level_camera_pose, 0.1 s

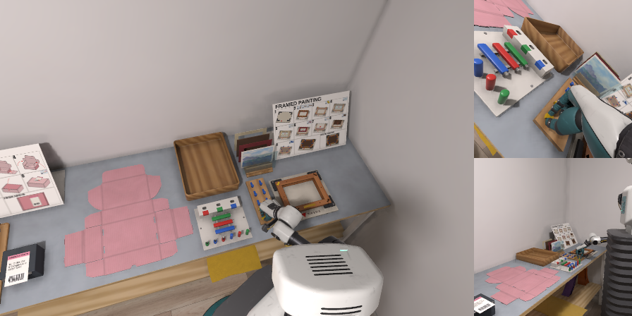R 199 1260 563, -1 100 2, -54 -2 84, 0, tips 15 37 125, 16 56 127, 6 44 74, -10 41 66, -21 40 59. Base. Camera 1292, 5 82 57, 100 -6 0
R550815391499600502446498584000t500500500i500500500m500500500r500500500l500500500 B500500500

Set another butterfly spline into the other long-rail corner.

Rt501505498i501493498
